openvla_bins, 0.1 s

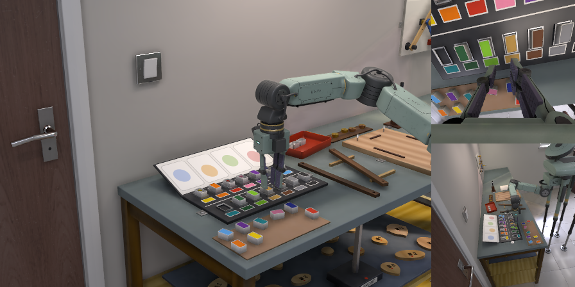R 151 103 1542, 1 94 35, 88 -17 44, 27. Base. Camera 685, -1 -94 -34

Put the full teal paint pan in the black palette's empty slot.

124 134 111 128 115 122 57 128 128 128
